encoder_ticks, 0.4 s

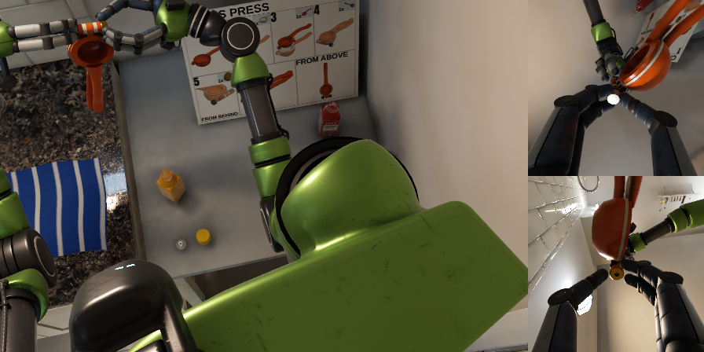R joints 21 12 99 91 -51 -156, 632 -199 487, 28 92 27, -95 30 -4, 21, tips 0 -20 145, 12 18 146, -12 18 147. L joints -14 45 76 42 -88 -109, 655 -138 505, -30 -92 -24, 73 -6 -68, 4, tips 0 11 145, 12 -12 145, -12 -8 146. Torso joints 819. Base. Camera 8 -57 1347, 26 -20 -94, -61 -79 0
2288,2182,3171,3085,1472,270,21,0,-20,145,12,18,146,-12,18,147,1888,2561,2915,2526,1043,812,4,0,11,145,12,-12,145,-12,-8,146,819,0,0,2048

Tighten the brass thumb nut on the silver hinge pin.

2286,2181,3172,3081,1474,279,10,0,-14,146,12,13,147,-12,13,147,1889,2561,2915,2527,1043,812,0,0,-7,136,12,5,137,-12,6,139,819,0,0,2048
